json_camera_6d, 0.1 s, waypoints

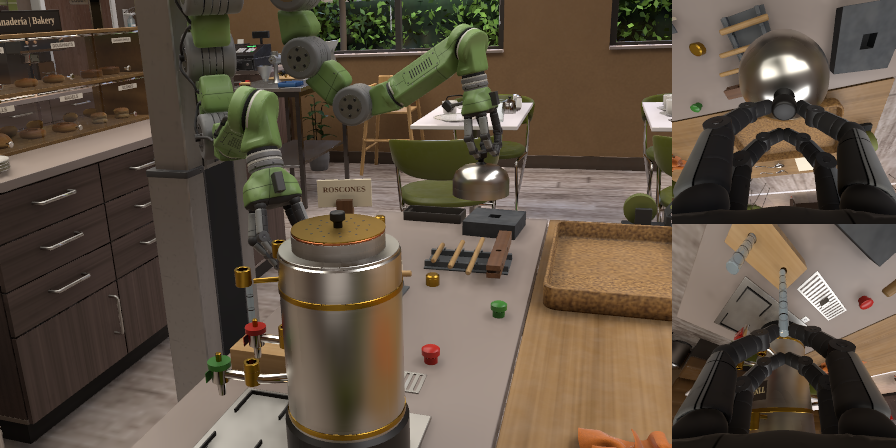R -81 57 1120, 23 97 -11, 90 -17 40, 6, tips 18 -11 146, 18 11 147, -18 6 145, -18 -5 145. L 358 -171 1617, 22 96 17, 57 -27 77, 21, tips 19 18 146, 18 -19 146, -18 -5 146, -18 5 146. Base. Camera 1331, -5 -95 -29
{"right": {"position": [-0.081, 0.057, 1.120], "rotation": [-0.365, 0.190, 0.911, 0.903, -0.166, 0.397], "gripper": 0.006, "thumb": [0.018, -0.011, 0.146], "index": [0.018, 0.011, 0.147], "middle": [-0.018, 0.006, 0.145], "ring": [-0.018, -0.005, 0.145]}, "left": {"position": [0.358, -0.171, 1.617], "rotation": [-0.788, 0.073, 0.611, 0.574, -0.271, 0.773], "gripper": 0.021, "thumb": [0.019, 0.018, 0.146], "index": [0.018, -0.019, 0.146], "middle": [-0.018, -0.005, 0.146], "ring": [-0.018, 0.005, 0.146]}, "base": [0.000, 0.000, 0.000]}

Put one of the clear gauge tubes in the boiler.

{"right": {"position": [-0.083, 0.018, 1.108], "rotation": [-0.429, 0.197, 0.882, 0.865, -0.190, 0.464], "gripper": 0.000, "thumb": [0.018, 0.003, 0.140], "index": [0.018, -0.009, 0.137], "middle": [-0.018, -0.011, 0.137], "ring": [-0.018, 0.012, 0.136]}, "left": {"position": [0.357, -0.171, 1.617], "rotation": [-0.789, 0.072, 0.611, 0.574, -0.271, 0.773], "gripper": 0.006, "thumb": [0.019, -0.003, 0.137], "index": [0.018, 0.014, 0.129], "middle": [-0.018, 0.023, 0.126], "ring": [-0.018, -0.025, 0.126]}, "base": [0.000, 0.000, 0.000]}
